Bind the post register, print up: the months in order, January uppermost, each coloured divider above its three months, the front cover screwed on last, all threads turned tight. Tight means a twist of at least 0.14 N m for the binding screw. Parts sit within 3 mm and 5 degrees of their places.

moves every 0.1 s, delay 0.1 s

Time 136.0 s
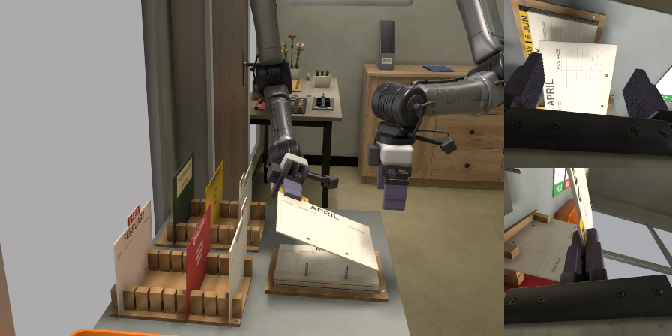C519 R521611508500516401535407485002e514567626 L567601488500600500488500401094e632552537

R503527519499505485500
R505527518500504485500
R504525516500504487500
R502522515500503489500
R503518512501502491500
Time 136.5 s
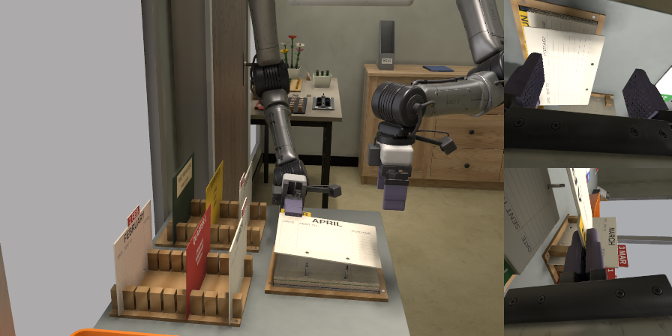C519 R523626518496514401507401485002e513567626 L566601488500600500489500401094e632552537

R502514510501502493500
R501508505501501496500
hold
hold
R500500500
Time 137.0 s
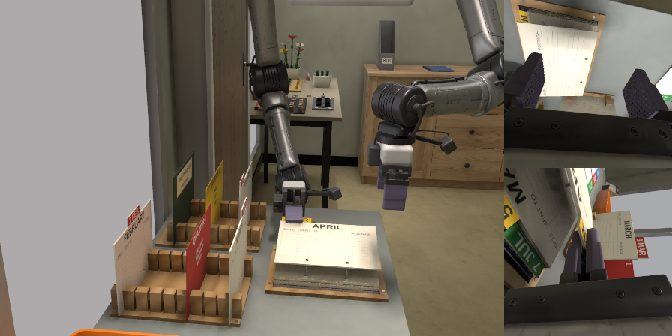C519 R524631522495516401499401484002e512568626 L566601488500600500489500401094e632552537

hold
R500502501
R500506501
R500510500
R500513500
R500513500
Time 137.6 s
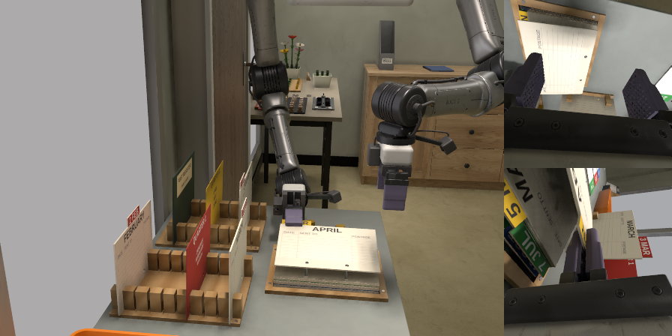C519 R524633522495516401499401484002e511568624 L567601488500600500489500401094e632552537

R500512500
R501507500
hold
hold
R499500500500500500511
